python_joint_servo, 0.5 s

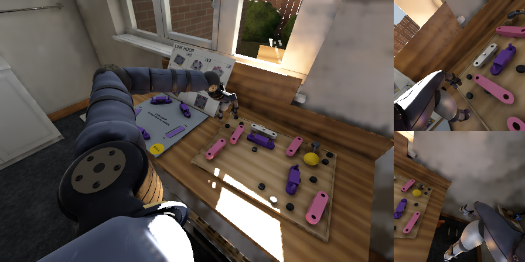R joints 111 36 -79 112 78 -96 74, 500 -97 1062, 0 0 -100, 100 0 0, 96, tips 15 -12 123, 21 106 124, 4 106 125, -13 107 122, -28 104 102. L joints 96 81 -107 94 76 -44 24, 548 488 816, 0 0 -100, -100 -5 0, 62, tips 15 -8 125, 24 -86 126, 6 -85 126, -10 -40 66, -22 -39 59. Torso joints 568. Head 56 43. Camera 97 69 1285, 41 60 -69, 83 -56 0
right.servo_j([1.930, 0.628, -1.374, 1.950, 1.365, -1.680, 1.289])
right.gripper.move(0.096)
right.move_thumb(0.015, -0.012, 0.123)
right.move_index(0.021, 0.106, 0.124)
right.move_middle(0.004, 0.106, 0.125)
right.move_ring(-0.013, 0.107, 0.122)
right.move_little(-0.028, 0.104, 0.102)
left.servo_j([1.676, 1.407, -1.867, 1.646, 1.321, -0.772, 0.415])
left.gripper.move(0.062)
left.move_thumb(0.015, -0.008, 0.125)
left.move_index(0.024, -0.086, 0.126)
left.move_middle(0.006, -0.085, 0.126)
left.move_ring(-0.010, -0.040, 0.066)
left.move_little(-0.022, -0.039, 0.059)
torso.move(0.568)
head.move(0.974, 0.754)

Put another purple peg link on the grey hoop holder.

right.servo_j([1.936, 0.628, -1.375, 1.946, 1.371, -1.679, 1.286])
left.servo_j([1.703, 1.051, -1.928, 1.722, 0.971, -1.021, 1.234])
left.move_little(-0.021, -0.039, 0.059)
torso.move(0.566)
head.move(0.971, 0.755)
